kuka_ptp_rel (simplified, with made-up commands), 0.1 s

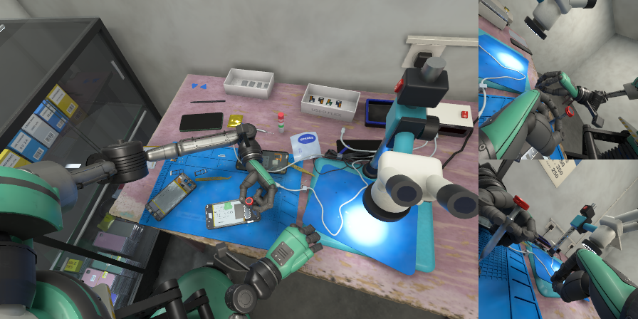R joints 24 21 -61 106 -42 -53 67, 495 46 49, 61 10 -79, 76 24 61, 0, tips 13 40 123, 21 48 125, 4 50 125, -12 51 122, -28 53 109. L joints 38 36 -37 61 127 -96 -19, 406 152 84, -81 -57 -15, -58 81 3, 0, tips 18 -38 106, 19 -54 107, 7 -45 63, -10 -43 56, -22 -41 51. Torso joints 245. Camera 362 -77 694, 13 52 -84, 88 -45 -15

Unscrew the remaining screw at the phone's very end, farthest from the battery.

R: GRIP(0.2)
L: PTP_REL {A1 0.11, A2 -0.09, A3 -0.02, A4 -0.36, A5 -0.05, A6 -0.16, A7 -0.17}
